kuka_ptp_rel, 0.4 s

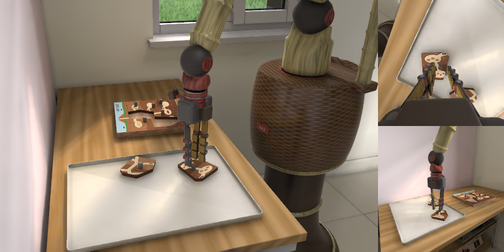R joints -11 21 39 92 -1 27 -98, 551 104 62, 1 -1 -100, 94 34 1, 32. Torso joints 249. Base. Camera 1025 872 594, -46 -77 -44, -86 51 1

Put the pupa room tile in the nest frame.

PTP_REL {A1 0.10, A2 -0.04, A3 0.08, A4 0.11, A5 -0.01, A6 -0.13, A7 -0.09}
